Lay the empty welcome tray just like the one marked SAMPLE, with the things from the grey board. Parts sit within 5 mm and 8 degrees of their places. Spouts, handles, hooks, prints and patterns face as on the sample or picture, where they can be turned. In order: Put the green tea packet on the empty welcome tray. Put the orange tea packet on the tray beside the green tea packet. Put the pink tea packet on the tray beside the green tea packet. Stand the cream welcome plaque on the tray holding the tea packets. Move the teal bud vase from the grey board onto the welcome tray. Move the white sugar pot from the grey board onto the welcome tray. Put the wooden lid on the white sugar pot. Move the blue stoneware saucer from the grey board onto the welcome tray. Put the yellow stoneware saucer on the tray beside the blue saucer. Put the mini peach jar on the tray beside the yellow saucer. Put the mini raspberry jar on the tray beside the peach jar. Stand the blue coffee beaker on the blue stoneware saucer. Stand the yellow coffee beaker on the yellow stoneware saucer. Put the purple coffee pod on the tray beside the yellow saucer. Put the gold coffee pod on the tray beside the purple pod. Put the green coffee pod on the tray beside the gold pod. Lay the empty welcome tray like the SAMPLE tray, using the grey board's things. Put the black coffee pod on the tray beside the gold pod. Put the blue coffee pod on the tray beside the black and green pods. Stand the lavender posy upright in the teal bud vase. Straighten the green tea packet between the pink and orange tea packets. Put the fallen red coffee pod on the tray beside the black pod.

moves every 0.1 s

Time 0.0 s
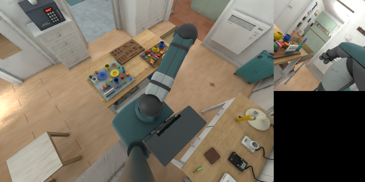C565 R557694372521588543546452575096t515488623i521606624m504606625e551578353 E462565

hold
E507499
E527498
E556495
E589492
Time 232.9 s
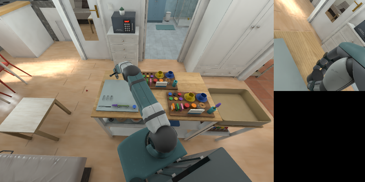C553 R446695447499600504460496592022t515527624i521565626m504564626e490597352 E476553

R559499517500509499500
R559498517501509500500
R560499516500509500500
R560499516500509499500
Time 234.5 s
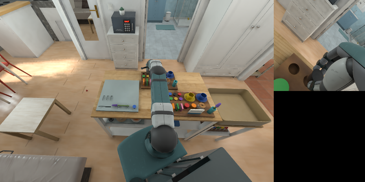C553 R528698469503600504500496600022t515527624i521565626m504564626e527605360 E476553

R501504501501500500500
hold
Rt499504499i499497499m501497499
hold
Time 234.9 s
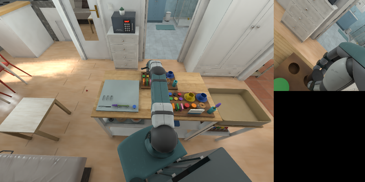C553 R528699470503600505500495600022t515527624i521564626m504564625e527606360 E476553

R500501500501499499500
R500503499502499499500
R499506499
R499508500
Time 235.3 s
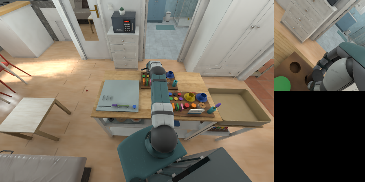C553 R528700469503600507499493600023t514527624i521564625m504564625e527606360 E476553

R500509500
R500508500
R500505500
hold
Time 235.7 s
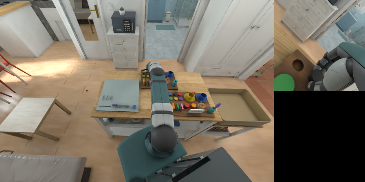C553 R528703469503600507499493600023t514527624i521564625m504564625e527608361 E476553

hold
R500500500
Rt500503500i500498500m500498500
Rt500501500i500499500m500499500
Rt500499500i500501500m500501500
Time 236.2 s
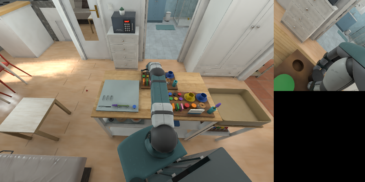C553 R528703470503600507499493600023t514526624i521564626m504564626e527609361 E476553

Rt500497500i500503500m500503500
Rt500495500i500505500m500506500
Rt500494500i500506500m500507500
Rt501495500
